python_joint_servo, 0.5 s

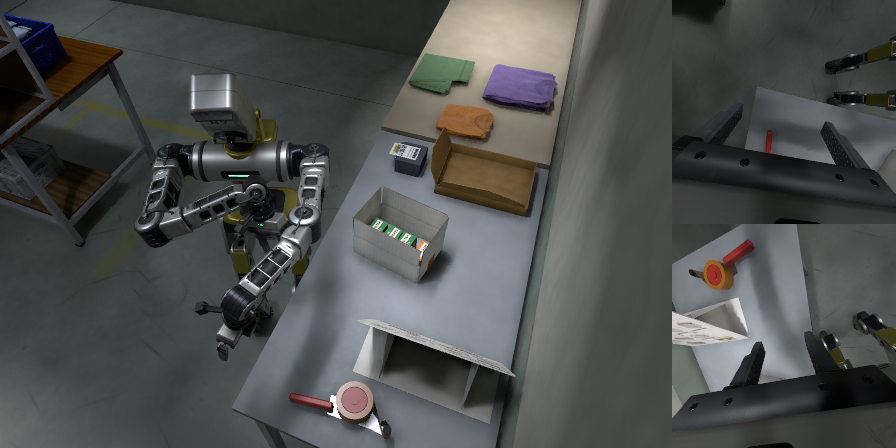R joints 95 -4 -76 107 80 -98 130, 315 119 323, 28 17 -94, -32 -91 -26, 56. L joints 100 4 -89 32 109 -96 -78, 585 49 320, -8 -25 -97, -94 33 0, 110. Torso joints 472. Base. Camera 1100 375 1411, -63 -6 -77, -4 100 -4
right.servo_j([1.661, -0.062, -1.318, 1.868, 1.398, -1.716, 2.262])
right.gripper.move(0.056)
left.servo_j([1.738, 0.063, -1.553, 0.562, 1.898, -1.675, -1.365])
left.gripper.move(0.110)
torso.move(0.472)
base.move(0.000, 0.000, 0.000)

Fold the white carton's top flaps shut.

right.servo_j([1.662, -0.063, -1.319, 1.867, 1.398, -1.717, 2.263])
left.servo_j([1.738, 0.067, -1.553, 0.568, 1.898, -1.674, -1.363])
base.move(0.001, 0.000, 0.042)
